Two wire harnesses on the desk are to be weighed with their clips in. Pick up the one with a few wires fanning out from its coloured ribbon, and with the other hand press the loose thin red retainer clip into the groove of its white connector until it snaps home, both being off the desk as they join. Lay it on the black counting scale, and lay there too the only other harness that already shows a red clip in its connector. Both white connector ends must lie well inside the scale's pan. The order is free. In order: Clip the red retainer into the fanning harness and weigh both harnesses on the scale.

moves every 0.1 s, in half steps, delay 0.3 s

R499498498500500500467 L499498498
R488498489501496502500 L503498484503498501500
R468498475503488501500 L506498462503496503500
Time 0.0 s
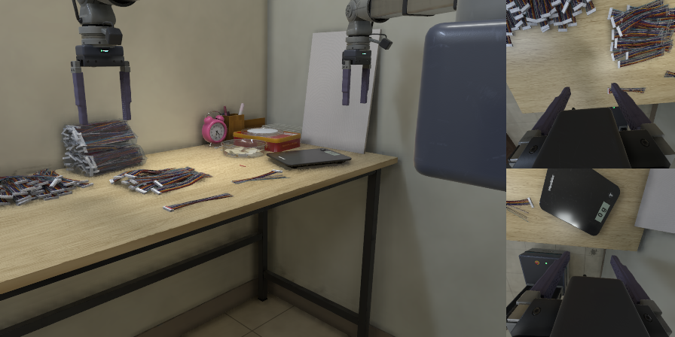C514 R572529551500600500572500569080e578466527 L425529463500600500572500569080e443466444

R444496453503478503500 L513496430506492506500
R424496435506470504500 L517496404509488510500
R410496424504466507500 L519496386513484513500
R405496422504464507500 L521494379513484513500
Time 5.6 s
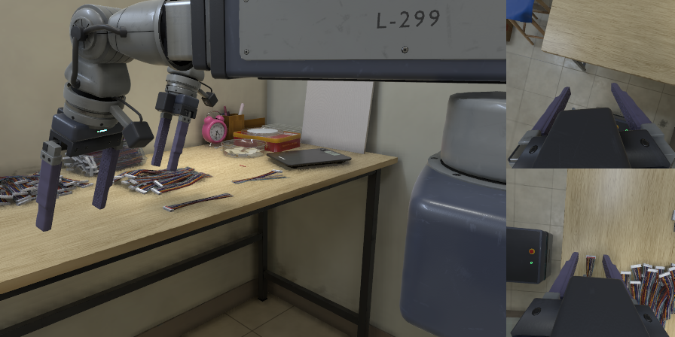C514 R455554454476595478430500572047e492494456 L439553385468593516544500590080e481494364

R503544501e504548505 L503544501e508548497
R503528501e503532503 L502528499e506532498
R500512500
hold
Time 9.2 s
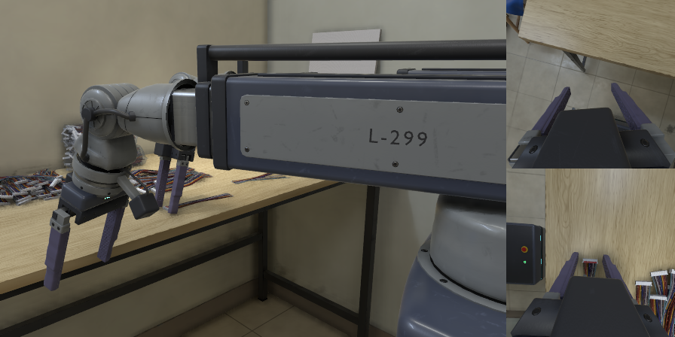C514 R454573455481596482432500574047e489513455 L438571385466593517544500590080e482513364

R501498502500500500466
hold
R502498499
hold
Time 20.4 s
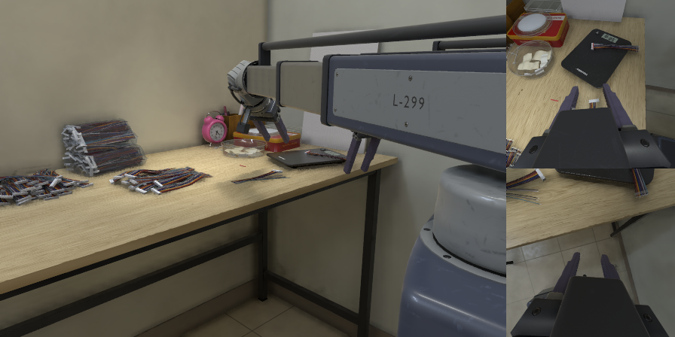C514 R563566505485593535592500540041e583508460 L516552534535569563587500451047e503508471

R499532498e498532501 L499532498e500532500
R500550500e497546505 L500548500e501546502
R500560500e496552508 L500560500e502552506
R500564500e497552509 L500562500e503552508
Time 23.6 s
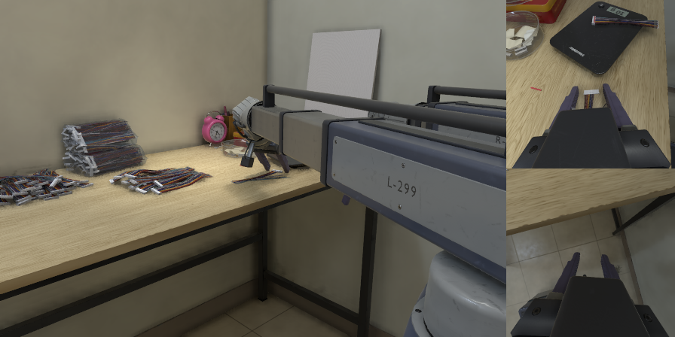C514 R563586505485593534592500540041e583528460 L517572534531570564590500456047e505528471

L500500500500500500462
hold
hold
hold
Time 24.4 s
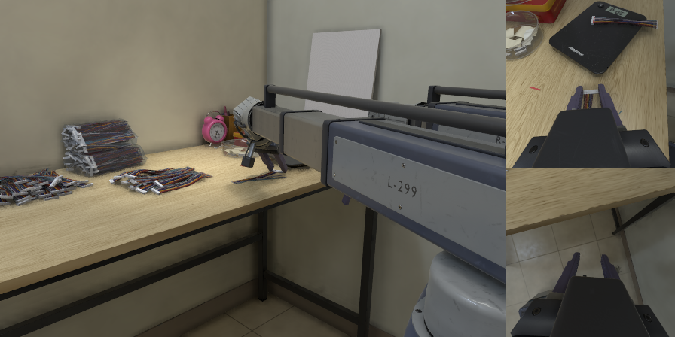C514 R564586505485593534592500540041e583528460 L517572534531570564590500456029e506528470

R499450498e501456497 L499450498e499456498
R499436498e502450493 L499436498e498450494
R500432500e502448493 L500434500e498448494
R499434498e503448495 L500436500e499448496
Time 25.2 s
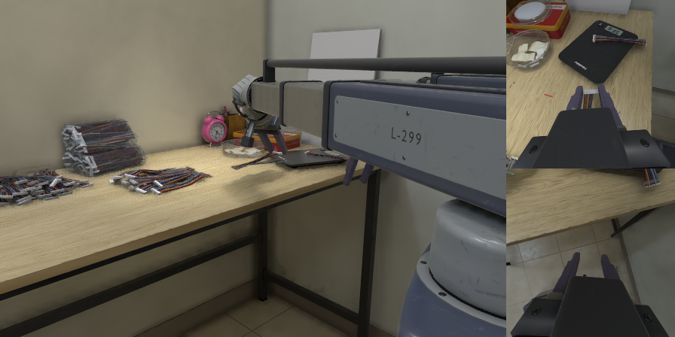C514 R563572505484592536592500540041e583516459 L517558534532569565590500456029e505516470

R499446498e497448505 L500450500e503448503
R499462498e496460508 L500464500e504460505
R500480500
hold
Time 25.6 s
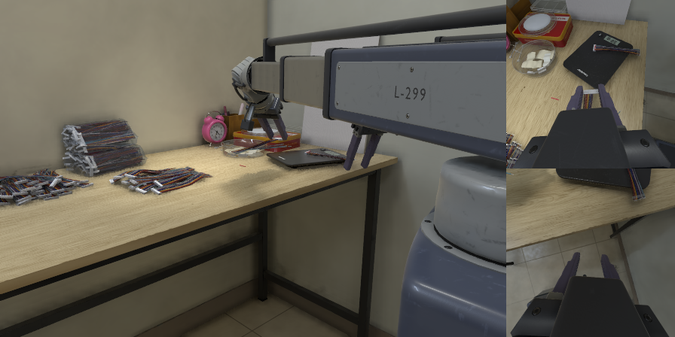C514 R563561505484592535592500540041e583504460 L517547534532570564590500456029e505504470

L499500498
hold
hold
R480498511499496498479 L492498488498508501500
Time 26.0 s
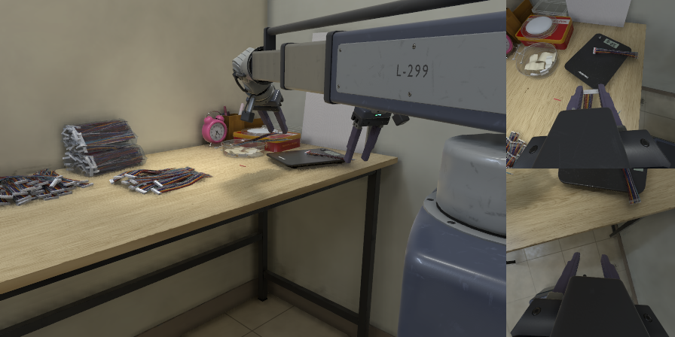C514 R563559505485593534592500540041e583501460 L517545534531571564590500456029e505501471

R459500524497494499500 L484500478498518501500
R432502542495490497500 L472500465498530501500
R416504551495488497500 L465502457498536501500
R406502559495486497500 L461502452499540503500
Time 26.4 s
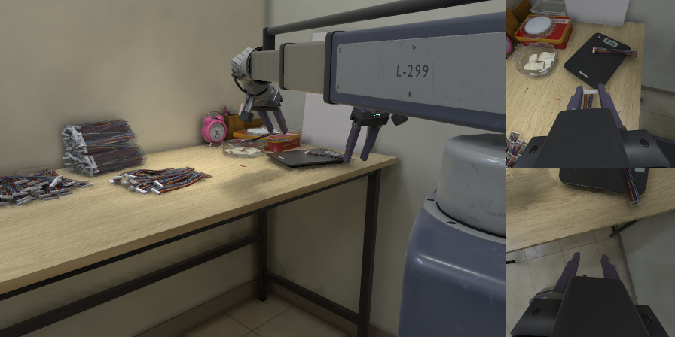C514 R562559506485593534591500542041e582501461 L516546533533571562588500453029e505501470

R406502559495486497500 L460502450497542503500
R406502559493486498500 L460502450497542503500
R406502559495486497500 L460502448496542501500
R406502559494486496500 L460502448499542503500
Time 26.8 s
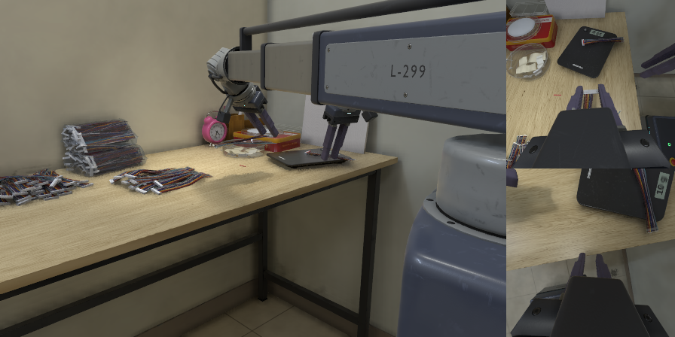C514 R544560517484594529587500549020e566501477 L509546524547572551573501432029e490501469

R407502558494486496500 L460502448499542503500
R406502559495486497500 L458502449499542503500
R407502558495486497500 L458504451497542503500
R406500559495486497500 L459504452497540503500
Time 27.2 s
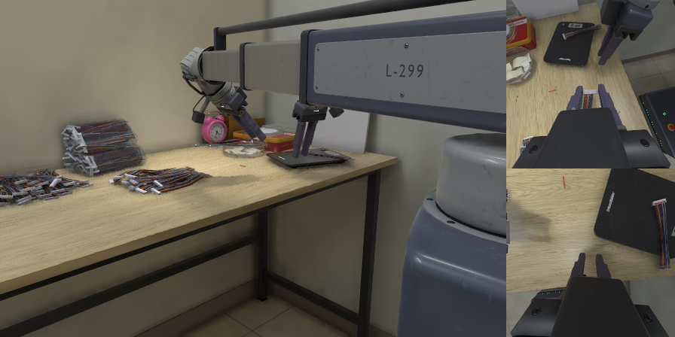C514 R526561528484596523582500557020e549501492 L501547514558573536552501415029e477501470

R407502558494488496500 L464502455499536503500
R413500554497488497500 L470500461499530503500
R418500550497488497500 L475500468499524503500
R433500541497490497500 L485500480498516501500
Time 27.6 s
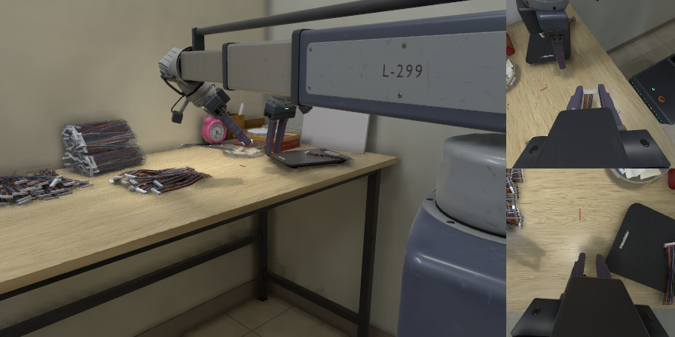C514 R508562540485597518577500564020e532501507 L494548506564575519528500404029e467501472

R448498534497492499500 L491498486500510500500
R463498523499494498500
R478498511500496500500 L499498496
R491498503
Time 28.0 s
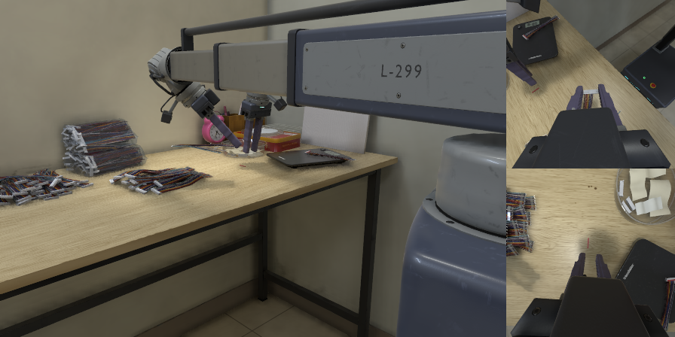C514 R495563548486598515572500569020e519501518 L490548501565575511516500401029e463501473

R498496501
hold
hold
hold
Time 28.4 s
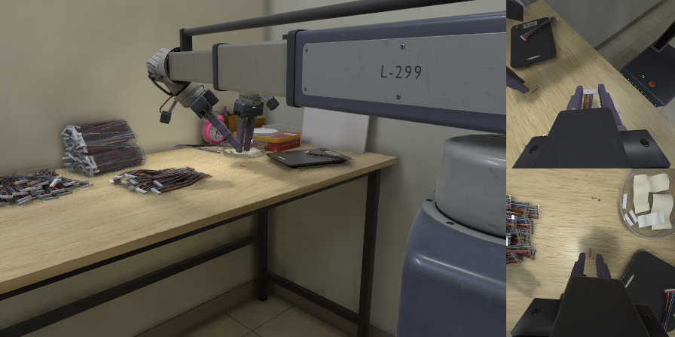C514 R492563550486598515571500570020e516501520 L490549501565575510516500401029e463501473

hold
hold
hold
R500500500 L502502499
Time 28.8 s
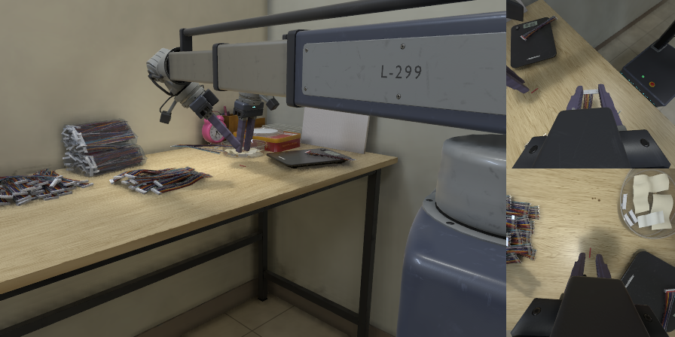C514 R492563550486598515571500570020e516501520 L490549501565575510516500401029e463501473

R500514500e499516503 L502516499e503516501
R499532498e499534503 L502534499e503534501
R501546497e498548501 L499546498e500548500
R501546497e500548500 L499546498e500548500
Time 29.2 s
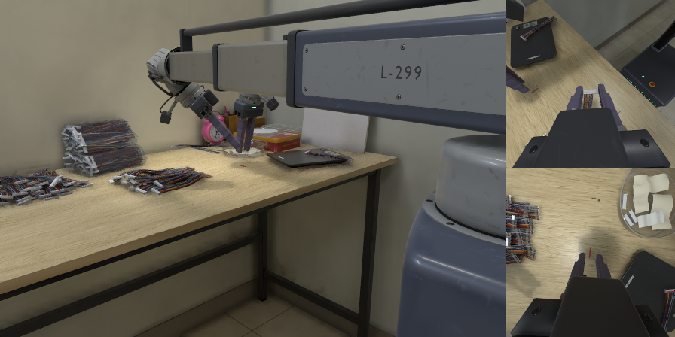C514 R492564550486598515571500570020e516502520 L490549501565575510516500401029e463502473

R500534500e499538503 L499534498e500538500
R500516500 L501516497
hold
hold
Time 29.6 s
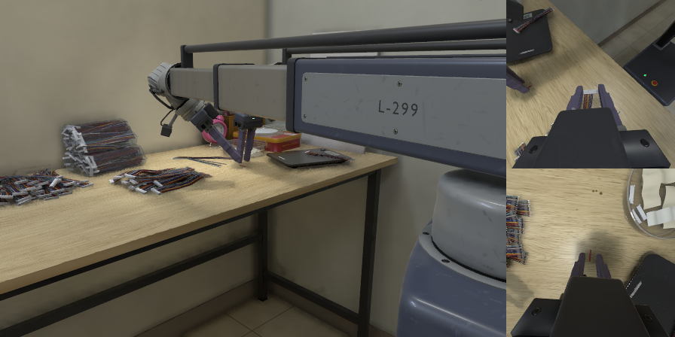C514 R492572550486598515571500570020e516511520 L490558501565575510516500401029e463511473

hold
R501496497
hold
hold
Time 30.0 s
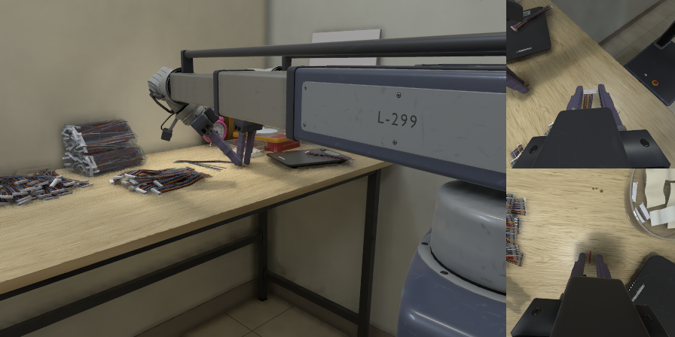C514 R492573550486598515571500570020e516511521 L490559501565575510516500401029e463511473

R500496500500502500500
R500498500494504496500
R500502500488502489500
R499502498488500489500
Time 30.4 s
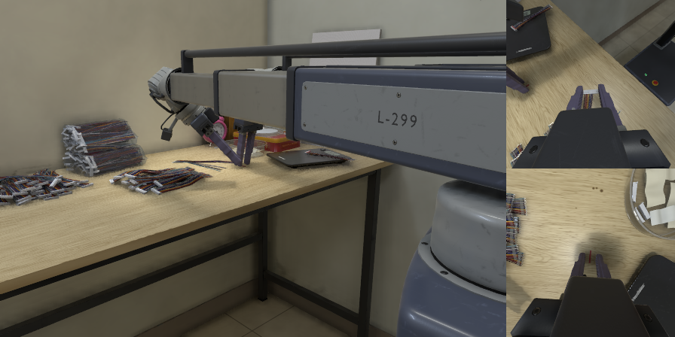C514 R492573550486598515571500570020e516511520 L490559501565575510516500401029e463511473

R499500498493500492500
hold
hold
hold
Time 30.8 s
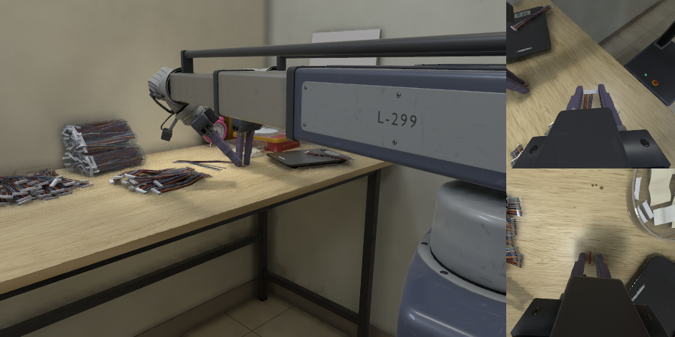C514 R491574550491599509572500569020e513511524 L490559501565575510516500401029e463511473

R501496497501500502500
R501496497503500503480
hold
hold
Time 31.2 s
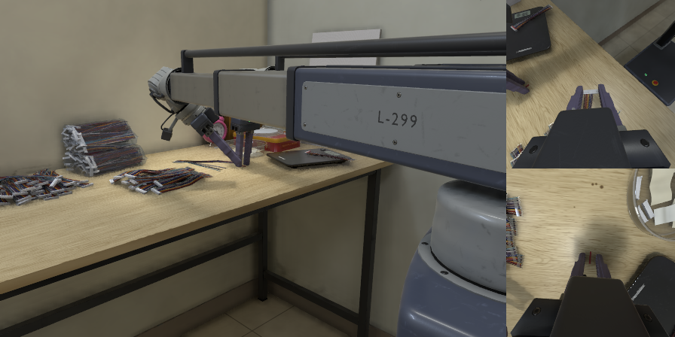C514 R491574550492599509572500569020e512511524 L490559501565575510516500401029e463511473

hold
hold
R502496499
hold
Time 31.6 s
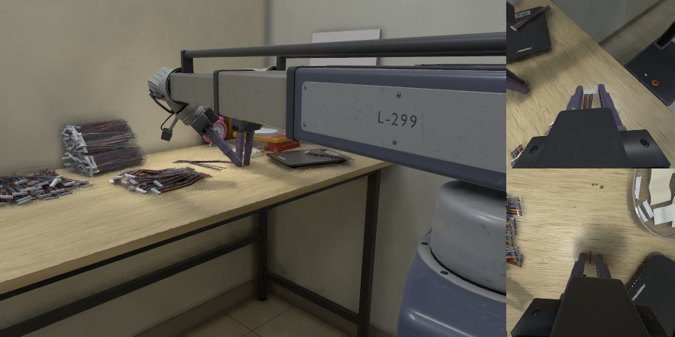C514 R492574550491599510572500569012e513511523 L490559501565575510516500401029e463511473

hold
hold
hold
hold
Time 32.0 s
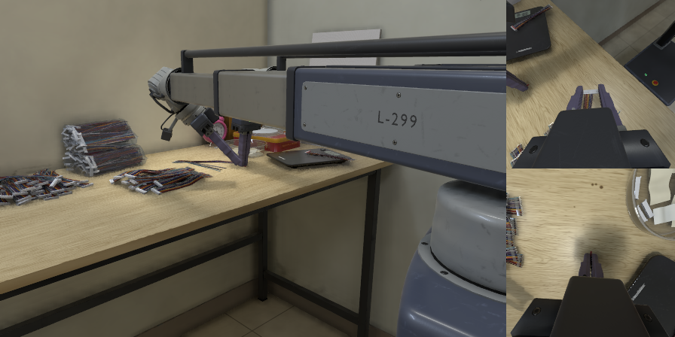C514 R492574550491599510572500569002e513511523 L490559501565575510516500401029e463511473

hold
hold
hold
R499492498 L500494500
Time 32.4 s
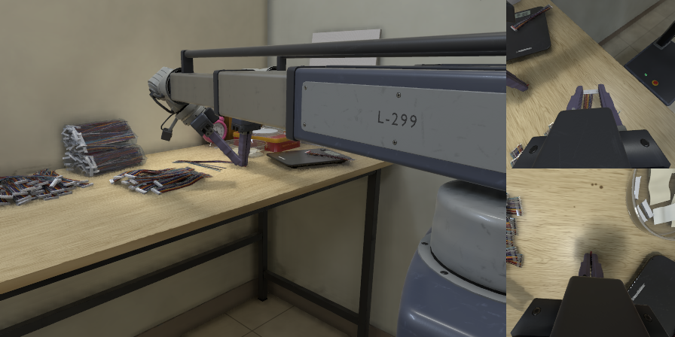C514 R492574550491599510572500569002e513511523 L490559501565575510516500401029e463511473

R499478498e500482500 L500480500e501482502
R499460498e501464497 L502462499e501464502
R501444497e503452497 L501444497e498452501
R501434497e505448496 L501436497e496448499
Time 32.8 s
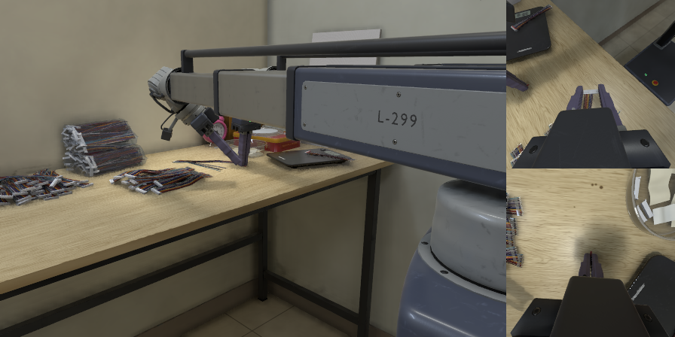C514 R492573550491599510572500569002e513510523 L490558501565575510516500401029e463510473

R501432497e505448496 L499434498e494448500
R502436499e504448499 L499440498e498448501
R502446499e499450503 L501452497e504450501
R500464500e499468503 L501470497e506468500
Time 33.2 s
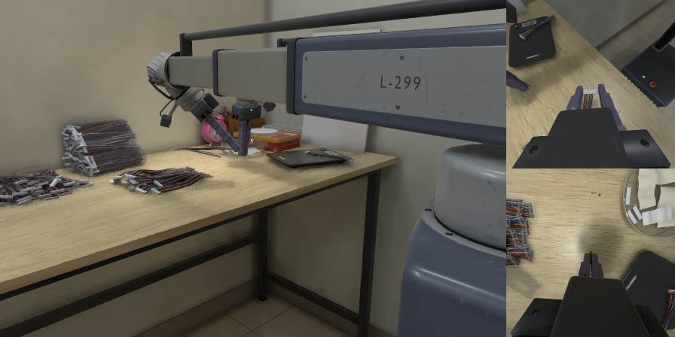C514 R492563550490599510572500569002e513501523 L490548501566574510516500401029e462501473

hold
hold
hold
R501496497
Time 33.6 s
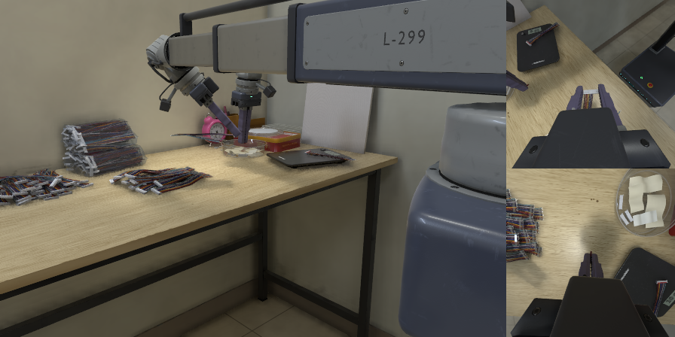C514 R492556550491599510572500569002e513494523 L490541501565575510516500401029e463494473

hold
R503496495500496500500 L502502499499500504500
R504496492502488499500 L504510499499500511500
R508496487503480497500 L508522499497500518500
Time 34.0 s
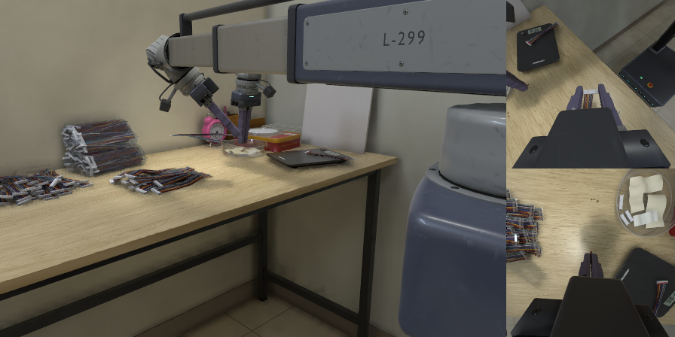C514 R492557550491599510572500569002e513494523 L490542501565575510516500401029e463494473

R510496480505470496500 L511532501496500527500
R513496475505462496500 L513536500496500533500
R515496474505458496500 L513536500495500535500
R515496474505458496500 L513530500495500531500
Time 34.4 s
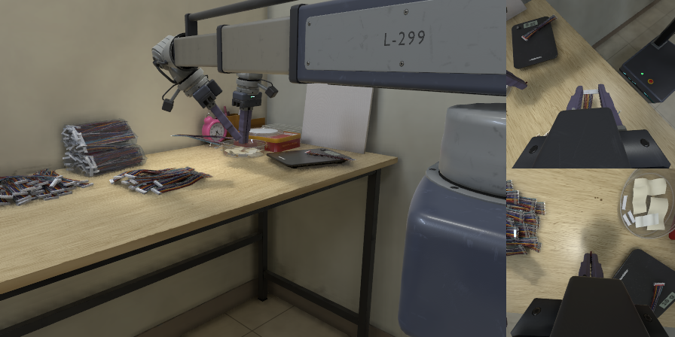C514 R492557549491599510566498575002e513494522 L491545501559580509516500401029e466494473

R515496474507458496500 L508522499496500527500
R513496475508458497500 L506514500498500520500
R512494473508458497500 L504508499498500513500
R512494473508458497500
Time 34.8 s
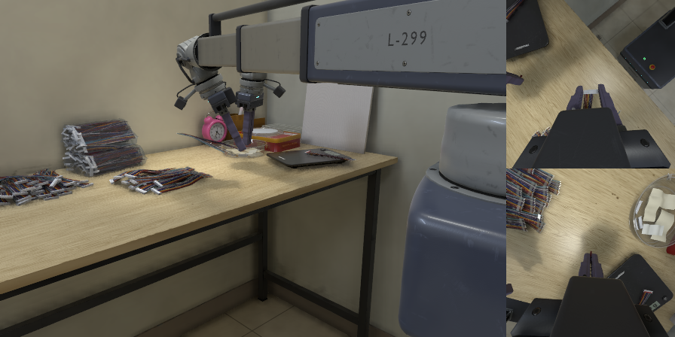C514 R495556543490599512540493591002e517494516 L493552501540592506516500401029e480494475

R514496472508458497500 L502500499499500504500
R513496475506458500500 L499498498501500502500
R513496475506460500500
R513494475507458502500
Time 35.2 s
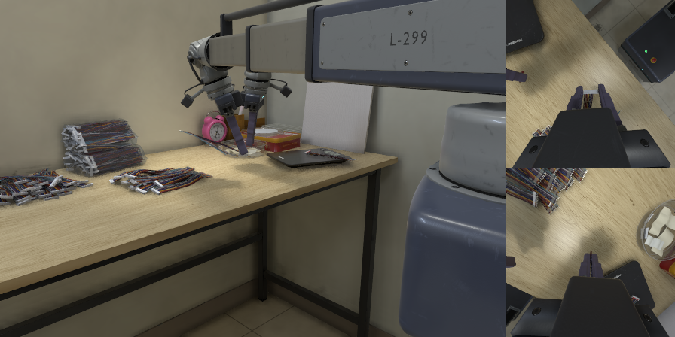C514 R498556539488598514513488598002e520494510 L494553501534594505516500401029e484494476

R512494473509458501500
R512494473509458501500
R512494473507458502500
R513494475507458502500
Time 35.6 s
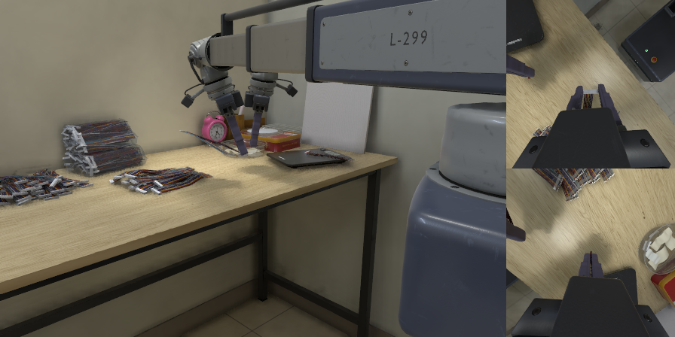C514 R500556534484598514486484598002e525494505 L494553501533594505516500401029e484494475

R512494473507458502500
R512494473507458502500
R510494472506458504500
R510494473506458504500
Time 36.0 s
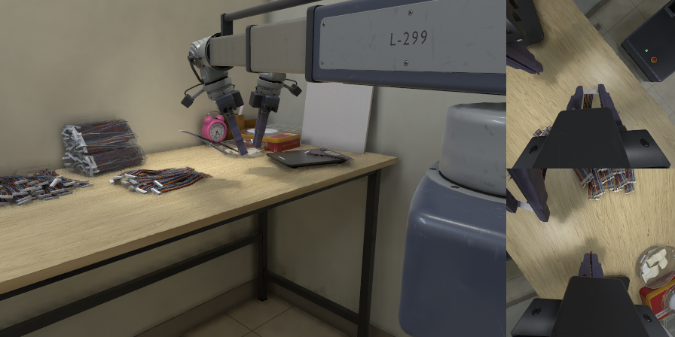C514 R502555530480597514464479591002e529494501 L494553501533594505516500401029e484494475

R510494472506458504500
R510494472506460504500
R510494472506460506500
R510492472504458507500
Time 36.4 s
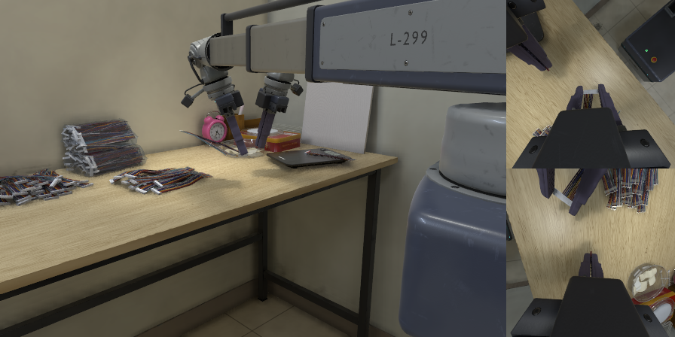C514 R504554524473596511438474575002e536494497 L494553501533594505516500401029e484494475

R511492471504458507500
R510494472504458507500
R509494470504458505500
R507492470502458506500
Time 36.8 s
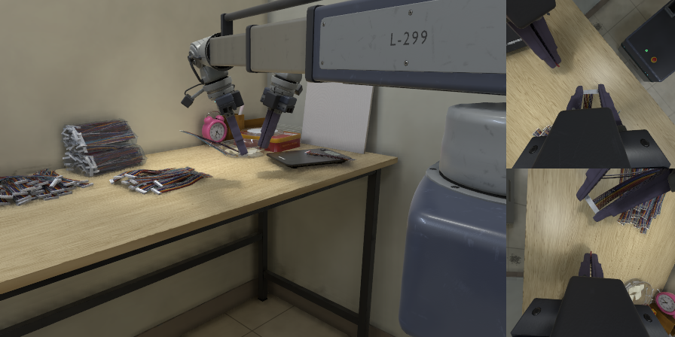C514 R506553519467594506422469555002e541494495 L494553501533594505516500401029e484494475

R506492468503458508500
R507492470503458508500
R506492468503458508500
R504492467501458508500
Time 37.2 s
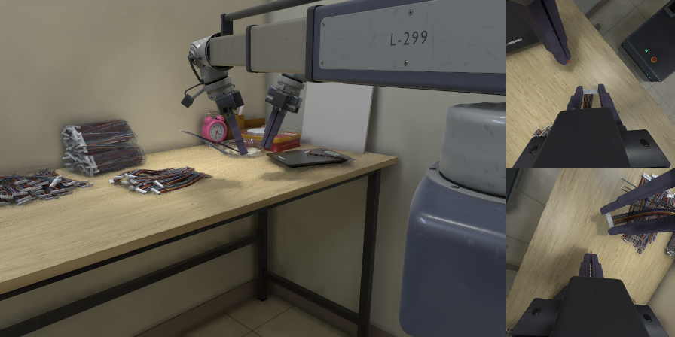C514 R507553514463593499412466534002e544494494 L494553501533594505516500401029e484494475

R499492466500458506500
R491492467500458506500
R474492466498460507500
R460492467498468507500
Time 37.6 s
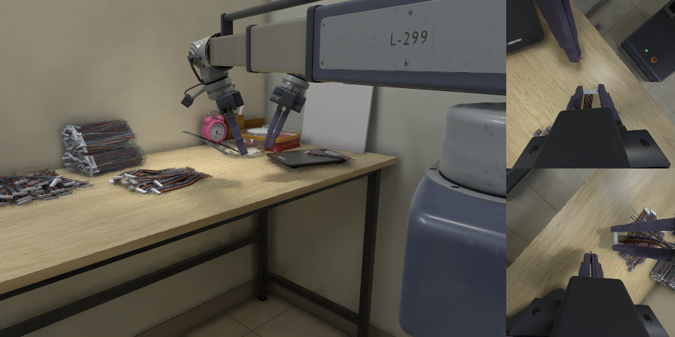C514 R508551508460591489408461506002e547494494 L494553501533594505516500401029e484494475

R448494475499482504500
R449496485
R460498492
R475498495500500500500
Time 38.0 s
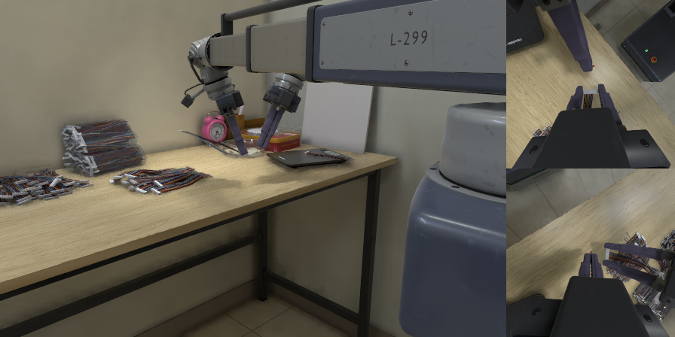C514 R502550502460589480411457487002e541494494 L494553501533594505516500401029e484494475

hold
hold
hold
hold
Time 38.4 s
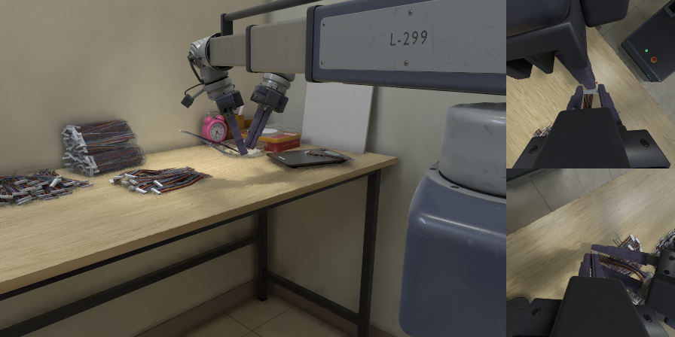C514 R496550501460589480411457486002e536494494 L494553501533594505516500401029e484494475

hold
R496498499
R491498499 L499498498497500499500
R487498498
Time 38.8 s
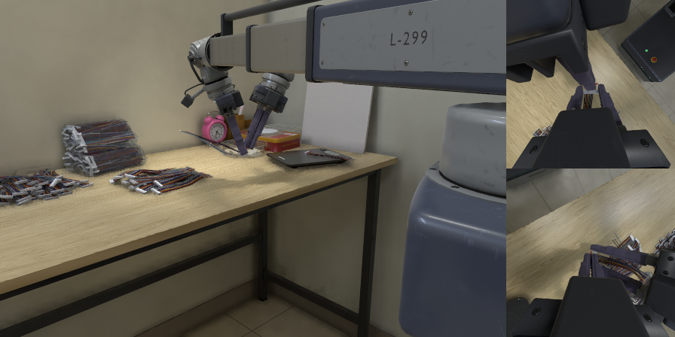C514 R496550501460589480411457486002e536494494 L494553501533594505516500401029e484494475

R486498496 L500496500
R486498496
R486500496499500498500 L501496497501500497500
R489500497501500497500 L501496497
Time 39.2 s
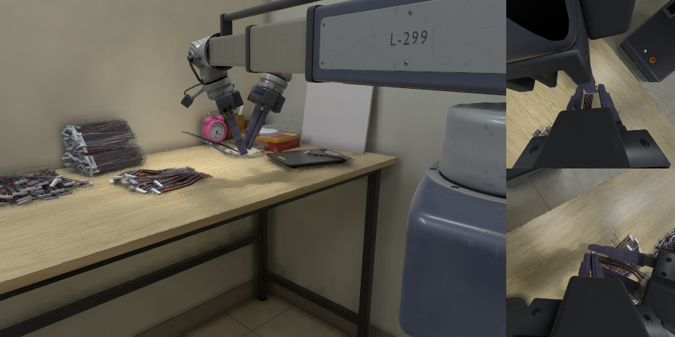C514 R494550501460590480411457486002e534494494 L494553501534594504516499401029e483494476

R493502498501500496500 L501494497501500496500
hold
R499500498 L500494500501500496500
R499500498501500497500
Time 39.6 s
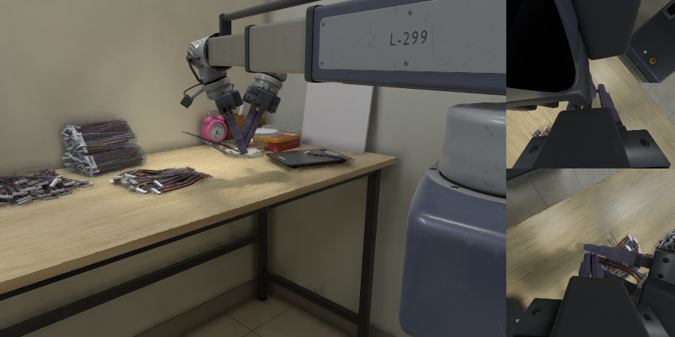C514 R492551501462590480410458486002e532494494 L494553501535594505516499401029e483494476

hold
hold
hold
hold
